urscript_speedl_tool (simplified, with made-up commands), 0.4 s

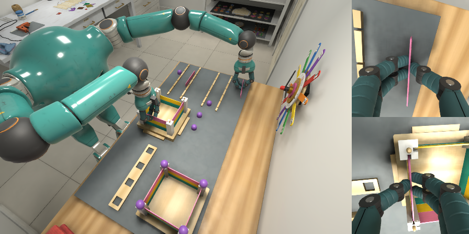R -109 546 433, 5 99 9, 45 -10 89, 0, tips 0 -6 145, 12 7 146, -12 7 146. L 319 619 676, 18 98 -7, 93 -19 -32, 0, tips 0 6 145, 12 -8 146, -12 -8 146. Camera 651, -2 79 61, 100 3 0

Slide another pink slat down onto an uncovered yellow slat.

right: speedl(in_tool([0.000, 0.000, 0.000, 0.00, 0.00, 0.00]), a=5)
right: rq_move(255)
right: set_thumb([0.000, -0.028, 0.015])
right: set_index([0.000, 0.025, 0.012])
right: set_middle([0.000, 0.020, 0.011])
left: speedl(in_tool([-0.003, 0.005, -0.040, 0.00, 0.00, 0.00]), a=5)
left: rq_move(255)
left: set_thumb([0.000, 0.000, 0.000])
left: set_index([0.000, 0.000, 0.000])
left: set_middle([0.000, 0.000, 0.000])
